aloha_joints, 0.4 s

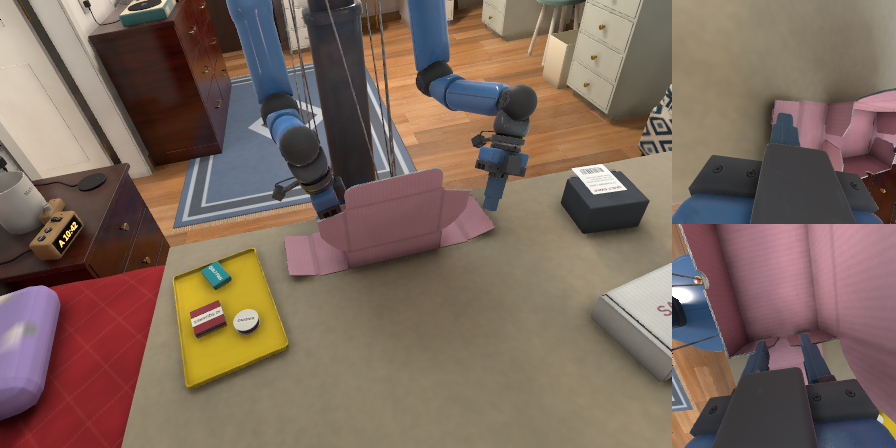R joints -9 18 92 13 -107 -80, 529 -98 88, 1 21 -98, 100 5 2, 47. L joints 16 5 101 26 -87 -8, 536 245 74, 42 -34 -84, 1 -93 38, 0. Torso joints 617. Base. Camera 1227 -103 716, -75 0 -66, 12 98 -14
[0.279, 0.082, 1.769, 0.458, -1.515, -0.133, 0.00, -0.156, 0.308, 1.608, 0.219, -1.869, -1.394, 0.50, 0.617, 0.000, 0.000, 0.000]

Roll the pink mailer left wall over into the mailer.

[0.334, 0.090, 1.763, 0.438, -1.499, -0.150, 0.00, -0.156, 0.316, 1.544, 0.217, -1.835, -1.404, 0.52, 0.616, 0.000, 0.000, 0.000]
